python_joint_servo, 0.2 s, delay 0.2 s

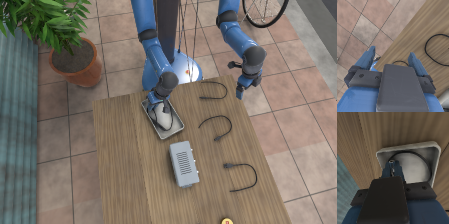R joints 4 10 101 -24 -107 165, 486 -333 27, 0 -39 -92, -6 92 -39, 13. L joints -18 28 90 -17 -108 29, 610 110 112, 23 22 -95, 32 -94 -14, 94. Torso joints 645. Camera 801 -405 852, -29 16 -94, 40 92 3
right.servo_j([0.076, 0.169, 1.755, -0.416, -1.869, 2.873])
right.gripper.move(0.013)
left.servo_j([-0.313, 0.494, 1.565, -0.299, -1.883, 0.502])
left.gripper.move(0.094)
torso.move(0.645)

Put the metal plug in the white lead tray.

right.servo_j([0.077, 0.170, 1.756, -0.416, -1.871, 2.872])
right.gripper.move(0.024)
